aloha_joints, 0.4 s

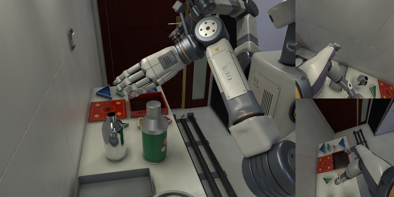R joints 37 127 1 129 -79 96 -17, 349 -449 442, 74 -3 -67, -39 -83 -40, 96, tips 15 -12 123, 24 104 125, 6 105 125, -10 40 66, -21 39 60. L joints 97 34 -52 108 59 -96 113, 577 78 483, 39 -65 -65, -84 -55 4, 96, tips 14 36 106, 21 -130 107, 4 -130 108, -13 -130 105, -30 -123 86. Torso joints 638. Base. Camera 637 697 750, -11 -87 -48, -99 15 -4
[1.685, 0.591, -0.903, 1.877, 1.035, -1.668, 1.979, 1.00, 0.014, 0.036, 0.106, 0.021, -0.130, 0.107, 0.004, -0.130, 0.108, -0.013, -0.130, 0.105, -0.030, -0.123, 0.086, 0.650, 2.212, 0.009, 2.244, -1.385, 1.670, -0.298, 1.00, 0.015, -0.012, 0.123, 0.024, 0.104, 0.125, 0.006, 0.105, 0.125, -0.010, 0.040, 0.066, -0.021, 0.039, 0.060, 0.638, 0.000, 0.000, 0.000]

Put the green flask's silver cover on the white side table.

[1.464, 0.677, -0.896, 2.127, 0.883, -1.513, 2.120, 1.00, 0.015, 0.036, 0.106, 0.021, -0.129, 0.108, 0.004, -0.130, 0.108, -0.013, -0.130, 0.105, -0.031, -0.125, 0.083, 0.680, 2.061, 0.018, 2.354, -1.495, 1.530, -0.575, 0.85, 0.015, -0.002, 0.124, 0.024, 0.095, 0.125, 0.006, 0.096, 0.125, -0.009, 0.040, 0.066, -0.021, 0.039, 0.060, 0.638, 0.000, 0.000, 0.000]
